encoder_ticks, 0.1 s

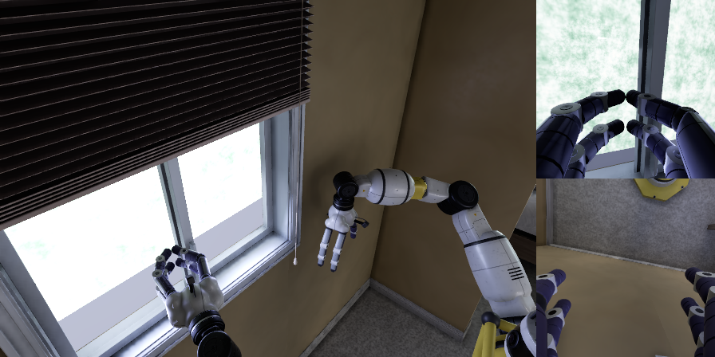R joints 136 34 -119 78 -54 97 127, 733 -356 1099, 0 0 -100, 0 100 0, 202, tips 29 -117 235, 29 116 235, -29 116 235, -29 -116 235. L joints 141 37 -129 80 -126 4 -16, 1032 277 1426, 89 -45 5, -45 -89 0, 0, tips 29 12 235, 29 -13 235, -29 -14 235, -29 15 235. Torso joints 433. Camera 391 727 2170, 46 -71 -54, -85 -53 -2
3600,2435,698,2940,1429,3157,3497,202,29,-117,235,29,116,235,-29,116,235,-29,-116,235,3650,2473,584,2959,610,2091,1861,0,29,12,235,29,-13,235,-29,-14,235,-29,15,235,433

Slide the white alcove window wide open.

3600,2435,698,2941,1428,3157,3497,202,29,-117,235,29,116,235,-29,116,235,-29,-116,235,3608,2473,607,2962,602,2101,1846,0,29,10,235,29,-10,235,-29,-11,234,-29,11,234,434
